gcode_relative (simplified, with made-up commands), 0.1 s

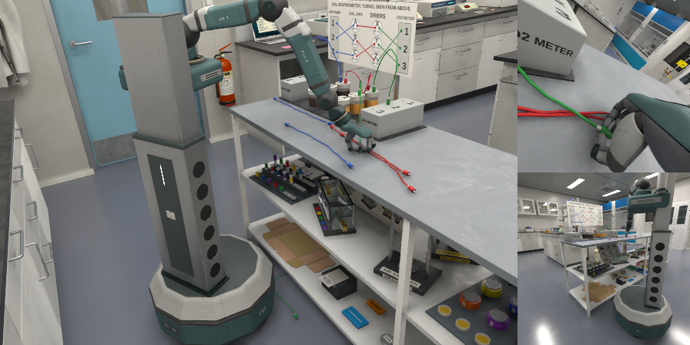R 274 -585 796, 6 1 -100, 24 -97 0, 4, tips 18 33 106, 18 60 108, 6 43 73. Base. Camera -1040 -1137 1437, 71 55 -44, 58 -81 -8

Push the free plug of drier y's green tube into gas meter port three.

G91 G1 X-0.4 Y0.0 Z3.3 A-0.2 B1.1 C1.7 S0.6
